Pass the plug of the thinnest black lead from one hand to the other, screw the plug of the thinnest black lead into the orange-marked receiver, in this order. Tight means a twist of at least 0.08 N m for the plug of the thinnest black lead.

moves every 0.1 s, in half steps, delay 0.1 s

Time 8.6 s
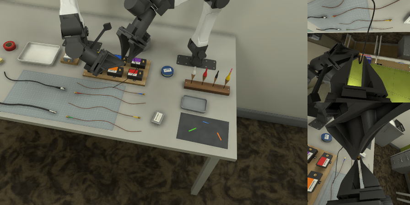C555 R477685421583554485518449416008 L478679425448561440579508439028

hold
hold
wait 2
R504490507498498497516
hold
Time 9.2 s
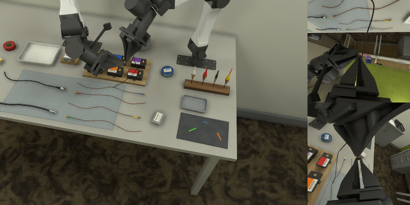C555 R477685421583554485518449416008 L478680425448561440579508439003

hold
hold
R497490507
R486488504499500498500
R465486500500502500500 L498498504504496502500
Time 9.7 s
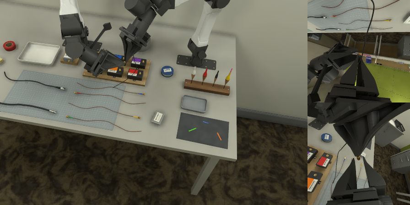C555 R476685421583553485518448416024 L478680425448561440579508439003

R434482489500508500500 L495508510511492503500
R415478477496514498500 L488524522525486503500
R409476471493520497500 L477542535543476504500
R411478470494524499500 L472556550560462505500
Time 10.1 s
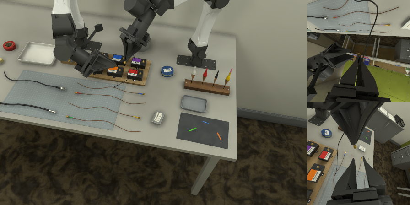C555 R466686419582555481514451414024 L478682427450565443582513444003

R411480470494524499500 L471564563569450502500
R411484470496524498500 L473562566572442498500
R410484469496526498500 L474560565569434493500
R422484473496522498500 L481554561563430487500
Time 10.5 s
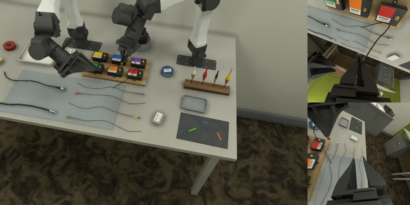C555 R448685412577555467498450413024 L473694438465585462593531483003

R436486476496518498500 L485552559557426481500
R451488481497514499500 L488550552548430479500
R466494486499508498500 L491546543538440479500
R479496489499504498500 L493540535529454482500
